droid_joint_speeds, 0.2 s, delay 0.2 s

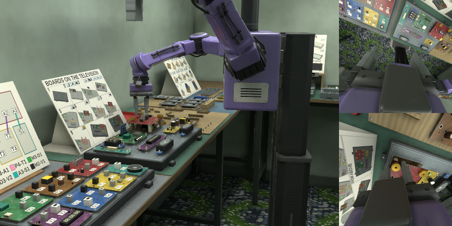R joints 97 59 72 109 -63 -93 152, 476 -249 894, 0 0 -100, -96 -27 0, 33. L joints 153 41 66 93 10 -139 102, 407 196 1287, 0 0 -100, 0 -100 0, 94. Torso joints 749. Base. Camera 133 1513 1275, 12 -97 -21, -99 -13 1

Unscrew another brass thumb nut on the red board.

[0.00, 0.00, 0.00, 0.00, 0.00, 0.00, 0.00, 1.00, 0.00, 0.00, 0.00, 0.00, 0.00, 0.00, 0.00, 0.00, 0.000, 0.000, 0.000, 0.00]
